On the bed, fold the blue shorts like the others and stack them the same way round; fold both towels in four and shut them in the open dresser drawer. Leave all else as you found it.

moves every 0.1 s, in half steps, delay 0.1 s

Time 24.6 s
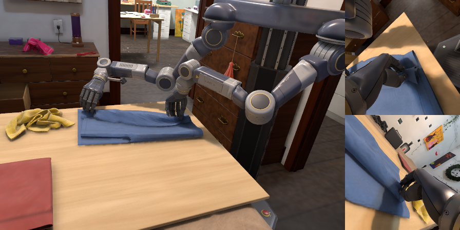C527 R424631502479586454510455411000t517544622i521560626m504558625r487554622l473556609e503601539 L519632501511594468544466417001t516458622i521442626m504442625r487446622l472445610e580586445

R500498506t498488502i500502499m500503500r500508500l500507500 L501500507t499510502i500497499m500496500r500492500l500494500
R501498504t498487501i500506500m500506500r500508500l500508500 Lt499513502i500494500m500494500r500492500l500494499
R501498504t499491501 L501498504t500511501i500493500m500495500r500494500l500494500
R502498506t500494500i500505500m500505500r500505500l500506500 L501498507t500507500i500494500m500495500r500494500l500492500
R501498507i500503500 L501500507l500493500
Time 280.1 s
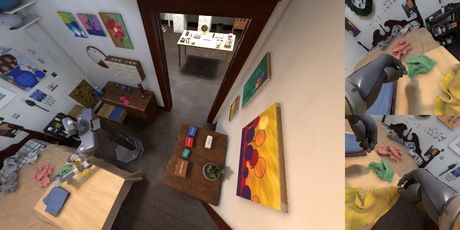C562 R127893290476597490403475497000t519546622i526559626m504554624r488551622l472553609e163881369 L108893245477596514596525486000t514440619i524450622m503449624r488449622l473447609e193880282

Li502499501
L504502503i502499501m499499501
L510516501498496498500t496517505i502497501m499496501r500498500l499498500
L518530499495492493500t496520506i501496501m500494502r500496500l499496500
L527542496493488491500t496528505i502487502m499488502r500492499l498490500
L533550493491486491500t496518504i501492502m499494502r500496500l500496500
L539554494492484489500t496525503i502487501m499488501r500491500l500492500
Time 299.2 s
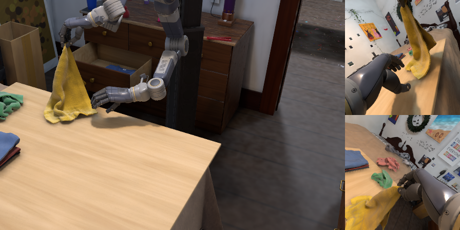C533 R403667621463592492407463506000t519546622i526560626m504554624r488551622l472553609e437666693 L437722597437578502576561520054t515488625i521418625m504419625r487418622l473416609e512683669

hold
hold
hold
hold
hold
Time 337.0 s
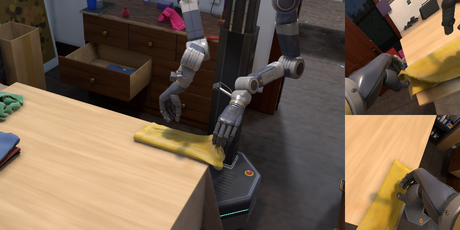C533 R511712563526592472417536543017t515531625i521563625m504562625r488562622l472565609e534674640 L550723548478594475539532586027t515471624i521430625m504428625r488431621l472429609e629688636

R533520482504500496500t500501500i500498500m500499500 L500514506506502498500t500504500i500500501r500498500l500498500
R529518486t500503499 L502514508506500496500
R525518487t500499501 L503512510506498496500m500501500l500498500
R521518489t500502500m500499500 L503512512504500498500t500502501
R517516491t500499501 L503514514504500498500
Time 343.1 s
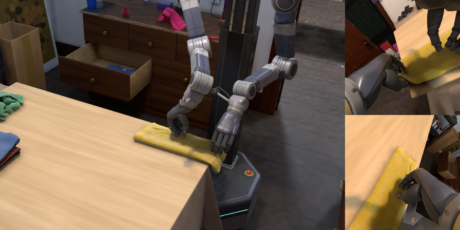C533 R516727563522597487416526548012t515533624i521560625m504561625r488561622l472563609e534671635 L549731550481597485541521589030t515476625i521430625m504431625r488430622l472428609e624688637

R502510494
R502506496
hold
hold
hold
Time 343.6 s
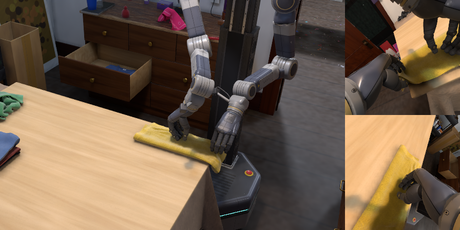C533 R517729561522597486416526548012t515533624i521560625m504561625r488561622l472563609e533669633 L549731550481597485541521589030t515476625i521430625m504431625r488430622l472428609e624688637

R500502504
R500508504
R500508504
hold
R500500502
R500502502
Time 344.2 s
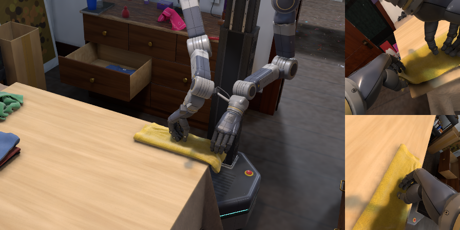C533 R517731561522597486416526548012t515533624i521560625m504560625r488561622l472563609e533669633 L549731550481597485541521589030t515476625i521430625m504431625r488430622l472428609e624688637

hold
R500502502
hold
Ri500501500
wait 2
R502502502 L504496500t500501500m500499500l500499500
R502504502 L508492498t500502500i500498500m500498500r500498500l500498500
L512488497
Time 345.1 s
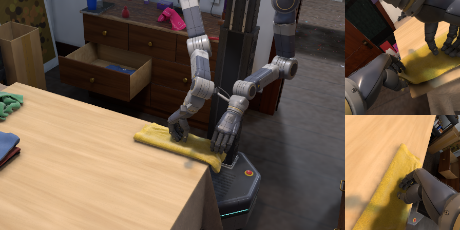C533 R517731561522597486416526548012t515533624i521560625m504560625r488561622l472563609e533669633 L550730550481597485541521589030t515476625i521430625m504430625r488430622l472428609e625688637

Ri500501501 L516484495t500503500i499497500m500497500r500497500l500497500
L518482493
R502504500 L518482493t500503500i500497500m500497500r500497500l500497500
L520482493
L520482493t500503500i500497500m500497500r500497500l500497500
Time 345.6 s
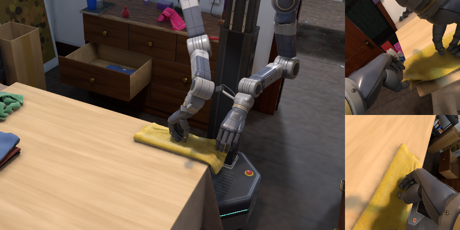C533 R517731561522597486416525548012t515533624i521560626m504560625r488561622l472563609e533669633 L555726548481597485541521589038t515480625i521426625m504426625r488425622l472424609e627688637

L518484493
Ri501502500m499500501 L516486495t500502500i500498500r500498500l500498500
L512488497
L510490497t500501500
hold
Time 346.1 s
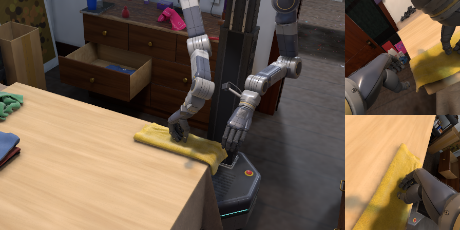C533 R517731561522597486416525548012t515533624i521560625m503560625r488561622l472563609e533669633 L559722546481597485541521589044t515482625i521423625m504424625r488423622l472421609e629687636

Rm500501501
Ri500502501 L500498502
hold
Rm501501500
R500504502
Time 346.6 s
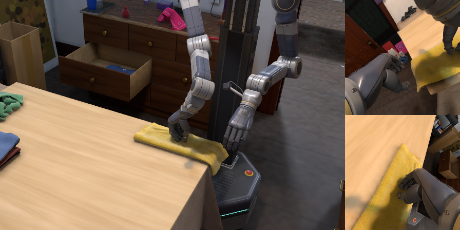C533 R517731561522597486416525548012t515533624i521560625m504560626r488561622l472563609e533669633 L560722545481597485541521589044t515483625i521423625m504424625r488423622l472421609e629687636

hold
hold
hold
hold
Rm500502501
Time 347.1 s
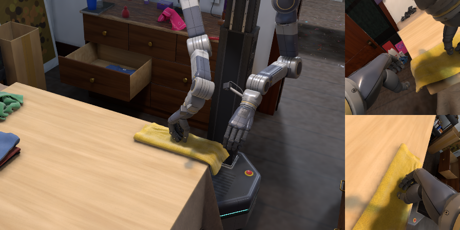C533 R517731561522597486416526548012t515533624i521560625m504560625r488561622l472563609e533669633 L560722545481597485541521589044t515483625i521423625m504424625r488423622l472421609e629687636

Rt500498500i500504500m500504501r500502500l500502500
R496494502i500505500
R492484504t500497500i500506500m499505501r500503500l500503500
R484478505t500497500i500506501m499506501r500503500l500503500
R480476507502502502500i500503500m500503500
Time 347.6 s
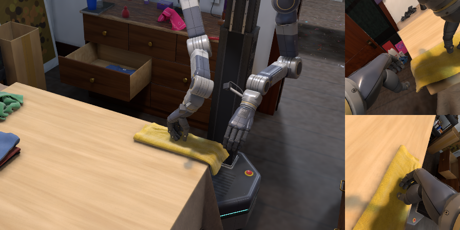C533 R516729561522597486416526548019t515531624i521565625m504564626r488563622l472566609e533669633 L560722545481597485541521589044t515483625i521423625m504424625r488423622l472421609e629687636

R471482510504502506500i500499500m500500499
R463490512506502508500t500499500i500499500m500500499r500501500l501501500
R455494515507504510500t500499500r500501500
R447494519507504512500t500498500r500502500l500502500
R445496521507504514500
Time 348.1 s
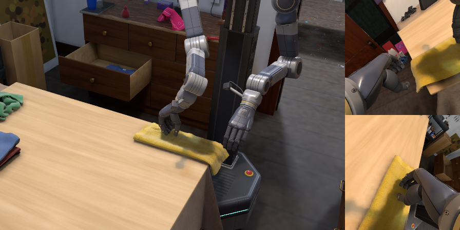C533 R504726564513599492416516552023t515528624i521566626m504566625r488566622l473568609e529670633 L560722545481597485541521589044t515483625i521423625m504424625r488423622l472421609e629687636

R445498521507504514500i500501500m500501500
R453498519507504512500
R461500516505502510500
R471512510504502506500
R477524509
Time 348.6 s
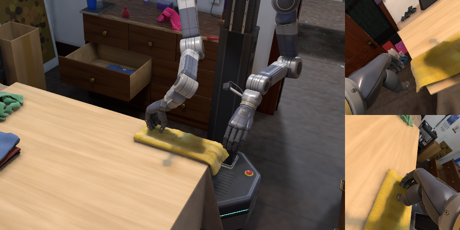C533 R492726568503600497416504554025t515527624i521567626m504567625r488567622l472569609e526671633 L560722545481597485541521589044t515483625i521423625m504424625r488423622l472421609e629687636

R484528507
R490526505
R494518504
R498506504
hold
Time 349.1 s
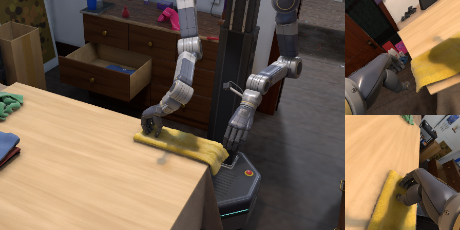C533 R489732569503600497416504555024t515527624i521566625m504566624r488567622l472569609e524671633 L560722545481597485541521589044t515483625i521423625m504424625r488423622l472421609e629687636

Rm501501501 L498500502
hold
R500506502i500502500
hold
Rm500502501
hold
Ri500503501
R498504504m500502502
R496504506
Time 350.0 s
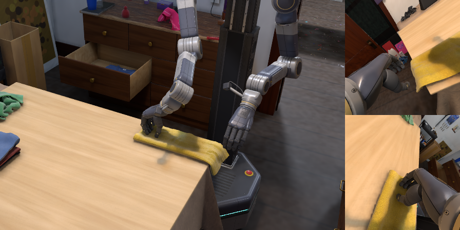C533 R489732569503600497416504555024t515527624i521566625m504566625r488567622l472569609e524671633 L560722545481597485541521589044t515483625i521423625m504424625r488423622l472421609e629687636

R492504506
R490504507t501501500i500503501m500503501
R487504509m500504501
R487506509m500505501
R489504509i500504501
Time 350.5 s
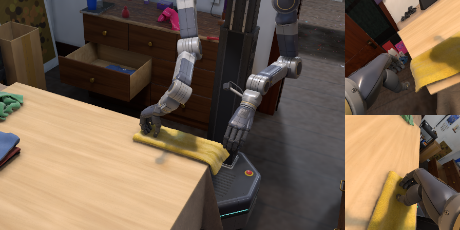C533 R487732570503600497416504555024t515526624i521565625m504565625r488567622l472569609e523672633 L560722545481597485541521589044t515483625i521423625m504424625r488423622l472421609e629687636

R489504509m499505502
R487504509500500500500i501505501m499505502
hold
hold
hold
